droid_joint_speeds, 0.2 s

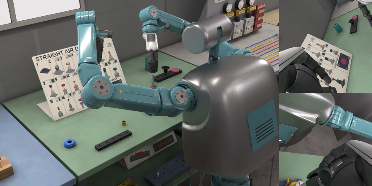R joints 124 -3 -67 70 129 -96 -53, 417 93 224, 1 -1 -100, -76 65 -1, 37, tips 15 21 124, 24 73 125, 7 74 125. L joints 152 68 -89 94 119 -92 -8, 490 329 293, 0 1 -100, -71 71 0, 3, tips 15 -34 124, 16 -60 126, 6 -44 74. Torso joints 115. Base. Camera -641 1066 861, 67 -57 -48, -65 -76 -1

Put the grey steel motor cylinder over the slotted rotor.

[0.27, -0.30, -0.55, -0.50, 0.60, -0.35, -1.29, 0.77, 0.000, 0.000, 0.000, 0.000, 0.000, 0.000, 0.000, 0.000, 0.000, 0.00, -0.01, 0.00, -0.01, 0.00, 0.00, 0.00, 0.97, 0.000, 0.000, 0.000, 0.000, 0.000, 0.000, 0.000, 0.000, 0.000, 0.000, 0.000, 0.000, 0.00]
